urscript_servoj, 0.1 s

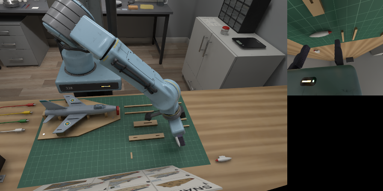R joints -10 57 46 95 -50 34 -29, 493 418 47, 0 38 -92, -100 0 0, 72. Torso joints 525. Base. Camera 853 205 583, -70 14 -70, 14 99 6
servoj([-0.1816, 1.0035, 0.7961, 1.6580, -0.8704, 0.5851, -0.5011])
rq_move(0)
set_torso([0.525])
set_base([0.000, 0.000, 0.0000])

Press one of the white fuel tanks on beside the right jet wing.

servoj([-0.1722, 1.0144, 0.7938, 1.6724, -0.8685, 0.5355, -0.4827])
set_base([0.000, 0.000, -0.0001])
